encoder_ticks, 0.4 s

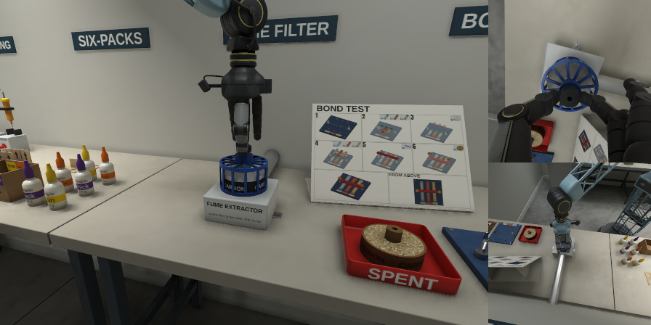R joints 0 62 0 56 0 61 -63, 949 0 185, 0 0 -100, 46 89 0, 30, tips 0 -28 175, 30 99 175, 0 26 178, -30 105 172. Torso joints 588. Camera 720 -564 334, 36 88 -31, 93 -38 0
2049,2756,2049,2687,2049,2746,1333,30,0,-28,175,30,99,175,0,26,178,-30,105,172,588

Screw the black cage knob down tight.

2007,2758,1956,2687,2142,2747,1772,15,0,-14,171,30,94,176,0,3,170,-30,108,170,588
